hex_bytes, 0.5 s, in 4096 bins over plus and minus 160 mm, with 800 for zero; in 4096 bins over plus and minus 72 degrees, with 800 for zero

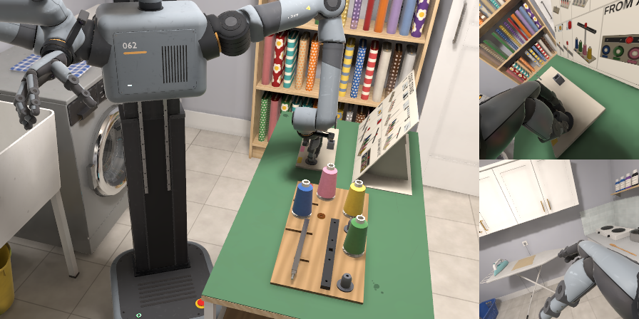R -317 425 818, 56 55 -62, -67 -14 -73, 96, tips 17 -13 122, 29 106 123, 6 107 125, -18 107 121. L 290 879 1404, 2 100 2, -39 3 -92, 14, tips 17 -30 123, 25 -61 124, 6 -62 123, -14 -43 57. Base. Camera 916, 2 54 84, 100 -4 0

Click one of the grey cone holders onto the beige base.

8008008008008008000008008008008008008008008008008008008007F680682C800800800FFA800800800800800800800800800800800800800800800
